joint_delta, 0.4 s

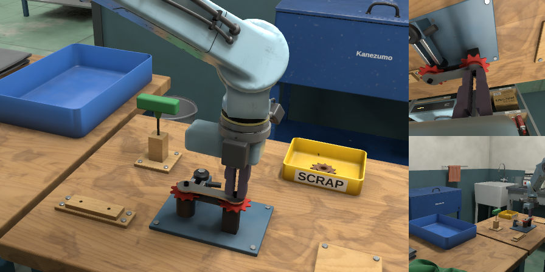R joints 14 41 -33 88 6 69 109, 522 -318 888, 0 1 -100, -3 -100 -1, 6. Torso joints 424. Camera -14 -439 1272, 83 27 -48, 33 -94 4

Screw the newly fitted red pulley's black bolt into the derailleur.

R455522418505559522720494
